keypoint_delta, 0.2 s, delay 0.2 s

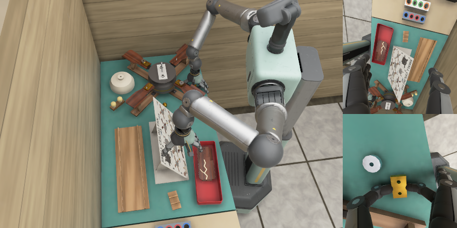R 141 1565 1254, 2 100 0, 99 -2 -17, 24, tips 0 -23 128, 23 85 142, 0 19 130, -23 92 138. L 38 1123 579, 0 100 0, -96 0 -26, 126, tips 0 76 145, 23 -74 147, 0 -74 147, -23 -74 147. Base. Camera 1565, 0 83 56, 100 0 0

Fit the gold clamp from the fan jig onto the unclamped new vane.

R499492501515500498485501502t500507498i500498501m500488495r500494504 L500500501 B500500500
